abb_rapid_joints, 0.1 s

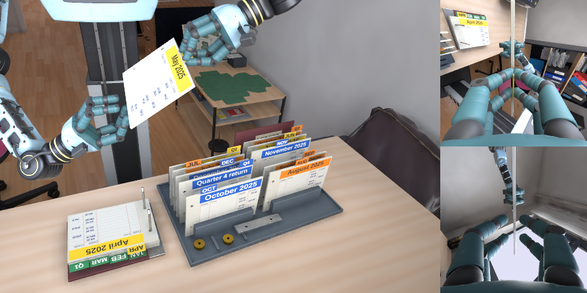R joints 44 14 -76 45 13 82 52, 492 32 1089, 1 82 57, 11 -57 82, 17, tips 19 -16 131, 19 17 131, -19 18 131, -19 -16 131. L joints 92 70 -93 98 -36 67 -68, 472 182 1198, -1 -84 -55, 11 -55 83, 0, tips 18 5 130, 19 -6 131, -19 -6 131, -19 5 130. Torso joints 832. Base. Camera 1111 73 1438, -77 23 -59, 25 97 6
T_ROB_R: MoveAbsJ [43.9,14.3,-76.3,45.5,13.3,82.3,52.0], vmax, fine, tool0;
T_ROB_R: g_MoveTo 17.0;
T_ROB_R: Set_thumb [18.8,-16.5,131.0];
T_ROB_R: Set_index [18.6,16.7,131.2];
T_ROB_R: Set_middle [-18.6,17.8,130.8];
T_ROB_R: Set_ring [-18.6,-16.4,131.3];
T_ROB_L: MoveAbsJ [92.2,70.1,-92.5,98.4,-35.7,67.0,-68.1], vmax, fine, tool0;
T_ROB_L: g_MoveTo 0.0;
T_ROB_L: Set_thumb [18.5,5.0,130.3];
T_ROB_L: Set_index [18.6,-6.2,130.8];
T_ROB_L: Set_middle [-18.6,-6.4,130.5];
T_ROB_L: Set_ring [-18.6,5.0,130.3];
Set_torso [832.0];
Set_base [0.0,0.0,0.0];

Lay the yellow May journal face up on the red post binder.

T_ROB_R: MoveAbsJ [44.5,15.0,-76.1,50.3,13.1,77.6,51.6], vmax, fine, tool0;
T_ROB_R: g_MoveTo 8.2;
T_ROB_R: Set_thumb [18.8,-11.5,131.0];
T_ROB_R: Set_index [18.6,11.7,131.2];
T_ROB_R: Set_middle [-18.6,13.8,130.8];
T_ROB_R: Set_ring [-18.6,-10.4,131.3];
T_ROB_L: MoveAbsJ [92.1,70.1,-92.5,98.3,-35.6,67.0,-68.3], vmax, fine, tool0;
T_ROB_L: Set_thumb [18.5,-18.8,114.5];
T_ROB_L: Set_index [18.6,29.7,102.8];
T_ROB_L: Set_middle [-18.6,28.5,103.4];
T_ROB_L: Set_ring [-18.6,-28.0,104.3];
